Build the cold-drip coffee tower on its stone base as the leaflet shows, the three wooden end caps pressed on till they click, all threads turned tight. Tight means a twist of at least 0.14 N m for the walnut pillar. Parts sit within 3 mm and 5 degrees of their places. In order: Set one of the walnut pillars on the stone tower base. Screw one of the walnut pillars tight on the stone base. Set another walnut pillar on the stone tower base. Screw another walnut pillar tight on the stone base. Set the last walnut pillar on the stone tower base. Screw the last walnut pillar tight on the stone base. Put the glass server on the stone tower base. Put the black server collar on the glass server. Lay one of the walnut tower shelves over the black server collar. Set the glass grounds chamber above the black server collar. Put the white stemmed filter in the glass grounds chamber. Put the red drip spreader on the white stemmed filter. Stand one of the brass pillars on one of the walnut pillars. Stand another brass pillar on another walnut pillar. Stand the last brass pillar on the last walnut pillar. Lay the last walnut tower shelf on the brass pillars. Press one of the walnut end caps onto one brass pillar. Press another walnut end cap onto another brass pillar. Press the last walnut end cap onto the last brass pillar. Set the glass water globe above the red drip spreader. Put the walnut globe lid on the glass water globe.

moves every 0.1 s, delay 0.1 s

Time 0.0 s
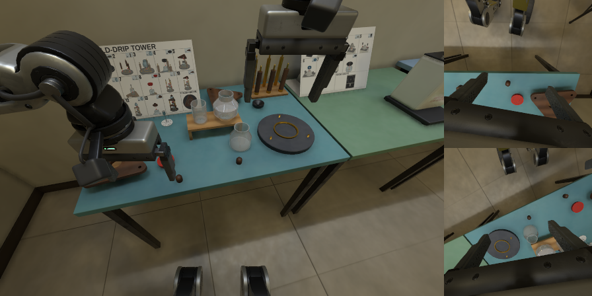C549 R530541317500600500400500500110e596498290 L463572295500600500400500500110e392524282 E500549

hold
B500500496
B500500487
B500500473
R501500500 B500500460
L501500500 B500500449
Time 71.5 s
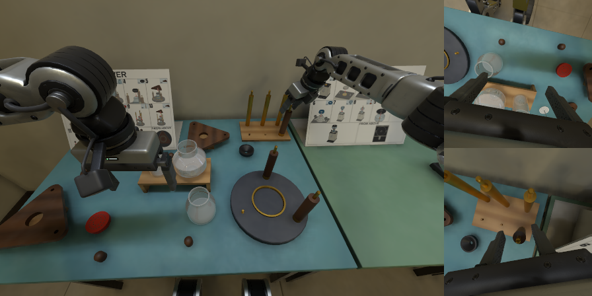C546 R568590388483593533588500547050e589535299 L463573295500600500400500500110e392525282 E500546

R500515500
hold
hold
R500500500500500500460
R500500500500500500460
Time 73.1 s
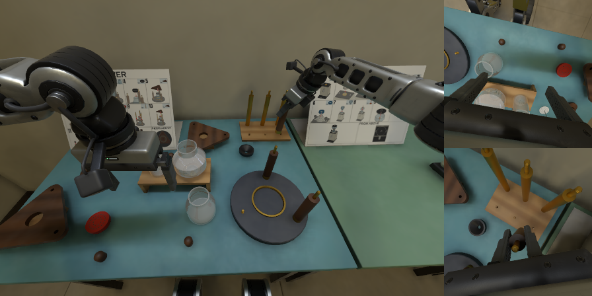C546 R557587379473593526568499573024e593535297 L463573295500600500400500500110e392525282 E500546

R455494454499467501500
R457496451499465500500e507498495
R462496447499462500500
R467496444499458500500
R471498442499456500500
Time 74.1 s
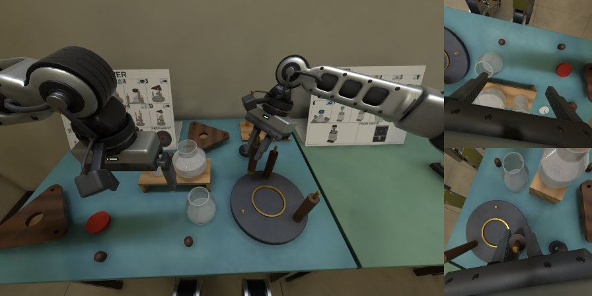C546 R524584322472593475432499573024e598537294 L463573295500600500400500500110e392525282 E500546

R489502447499456500500e486500508
R490505453499460500500
R492507461500466500500
R495511476500478500500
R498514489499489500500
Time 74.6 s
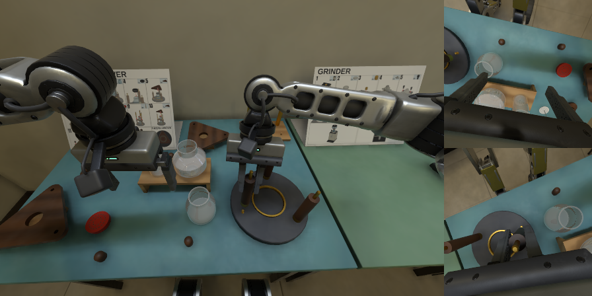C546 R518586298496593463400500509024e590538298 L463573295500600500400500500110e392525282 E500546

R500510497
hold
hold
R499505500
R499509501
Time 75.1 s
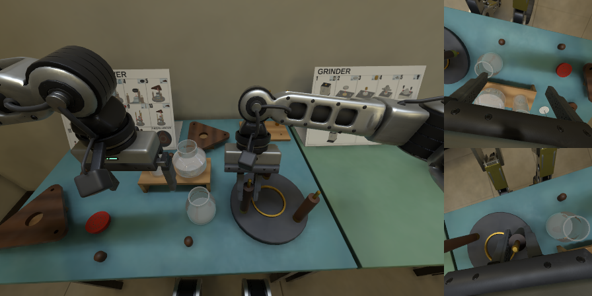C546 R518589296499593462400500504024e589540299 L463573295500600500400500500110e392525282 E500546

R500511500
R500510500
R500506500
hold
hold
R500501500500500500514
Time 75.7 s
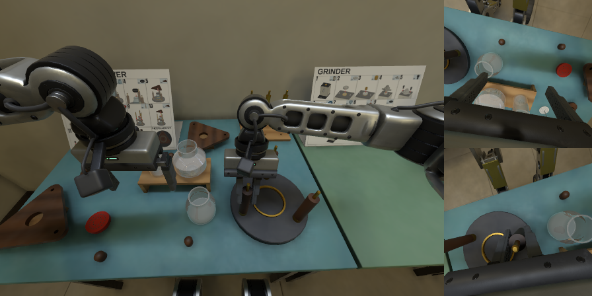C546 R518594296499593462400500504024e588542298 L463573295500600500400500500110e392525282 E500546

hold
hold
hold
R501500500503491500500
R502500502507475501500
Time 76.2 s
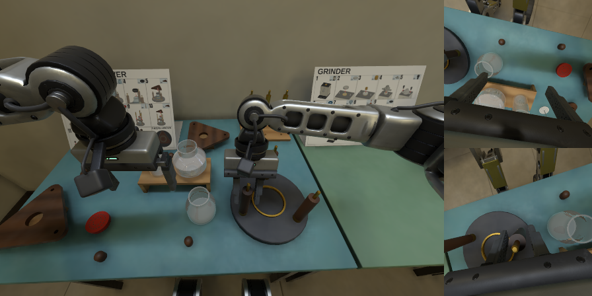C546 R518594296499593463400500503038e588542298 L463573295500600500400500500110e392525282 E500546

R502500503511461503500
R502501504513451505500
R501501504513447507500
R499500505511446510500e506492499
R499499504508449511500e513493496
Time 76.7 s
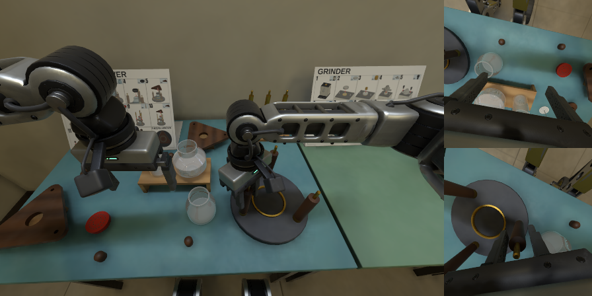C546 R519594298511599489430500429038e585539300 L463573295500600500400500500110e392525282 E500546

R498499502506456510500e514496495
R498500501504470508462
R499500500501486504500
hold
hold
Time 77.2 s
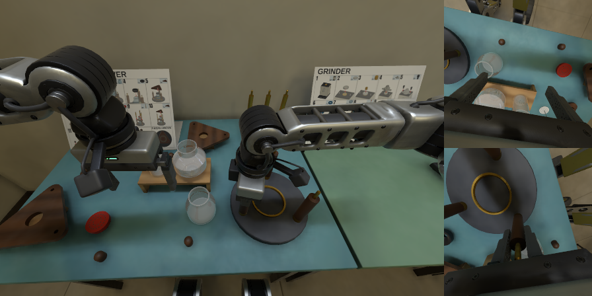C546 R518594299500600500480500402024e590537298 L463573295500600500400500500110e392525282 E500546

R500500500500510500500
R500500500500527500500
R500500500500542500500
R500500500500551500500
R500500500500555500500
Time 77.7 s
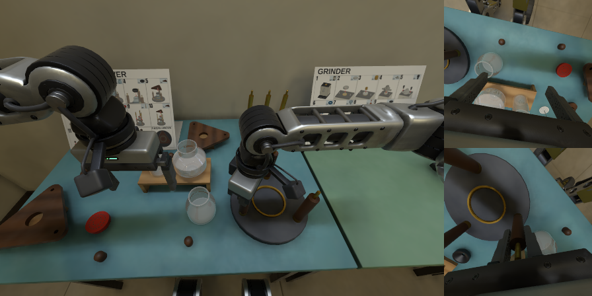C546 R518594299500600500439500421024e590539298 L463573295500600500400500500110e392525282 E500546

R500500500500557500500
R500500500500557500500
R500500500500557500500
R500500500500557500500
R500500500500557500500
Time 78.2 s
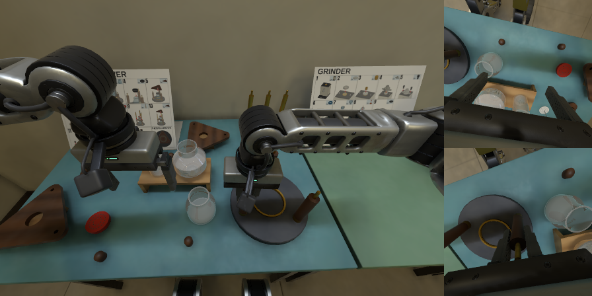C546 R518594299500600500401500515024e590542297 L463573295500600500400500500110e392525282 E500546

R500500500500558500500
R500500500500558500500
R500500500500557500500
R500500500500557500500
R500500500500557500500
